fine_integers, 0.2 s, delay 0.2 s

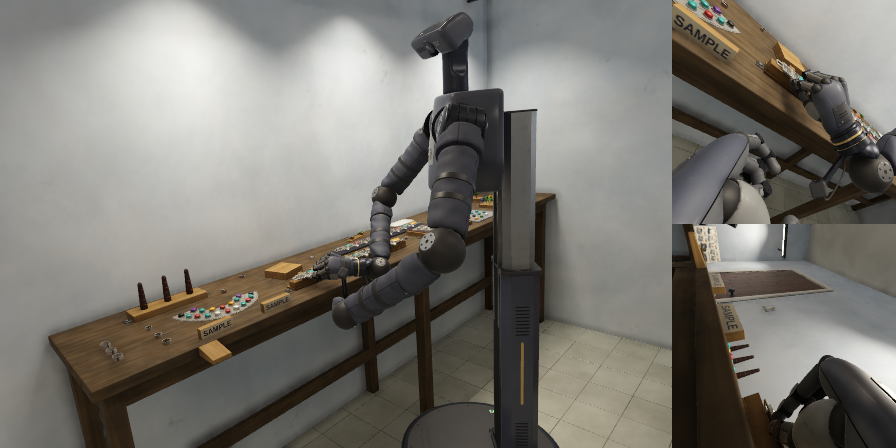R 519 -34 37, 90 -24 -37, 44 60 67, 0, tips 15 40 125, 17 50 125, 6 44 68, -10 41 61, -22 40 55. L 355 122 13, -53 -81 -24, -85 49 22, 28, tips 16 -17 107, 17 -77 108, 6 -44 74, -10 -40 66, -21 -39 60. Base. Camera 229 1329 521, 14 -97 -22, -99 -12 -9
51939,-3374,3733,9990,16951,3511,0,1511,3952,12474,1684,4999,12517,649,4406,6802,-967,4085,6059,-2162,3985,5475,35475,12239,1277,10573,-15143,5445,2833,1612,-1678,10661,1657,-7670,10809,627,-4351,7399,-994,-4042,6603,-2122,-3889,5983,0,0,0

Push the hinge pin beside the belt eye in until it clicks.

50980,-2532,4355,9991,16961,3517,0,1527,4932,12185,1812,4204,12226,651,4406,6876,-978,4120,6109,-2137,3985,5466,35629,12092,1230,10589,-15133,5419,2825,1605,-1652,10646,1657,-7683,10813,626,-4396,7427,-997,-4042,6601,-2093,-3892,5996,12,-3,-6
